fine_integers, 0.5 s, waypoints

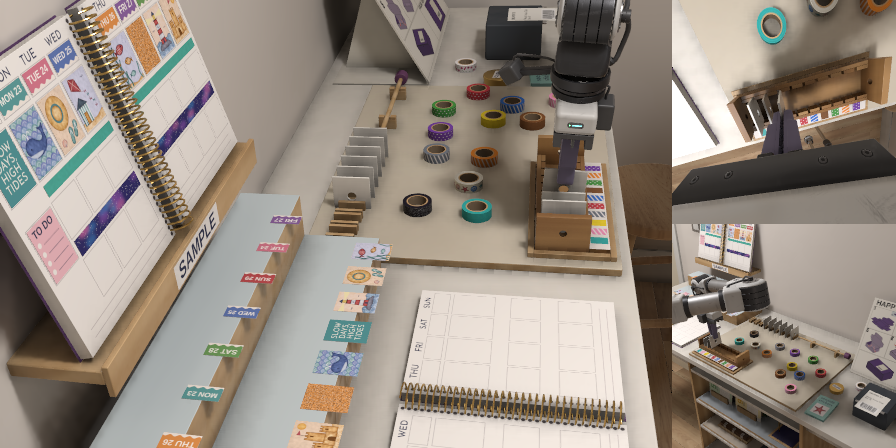R 557 120 97, 6 -9 -99, 13 -99 10, 2. Camera 442 1105 647, 35 -77 -53, -93 -37 -8
55724,12007,9696,30396,2075,869,246

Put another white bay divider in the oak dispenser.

55764,12038,9147,30381,2068,998,47
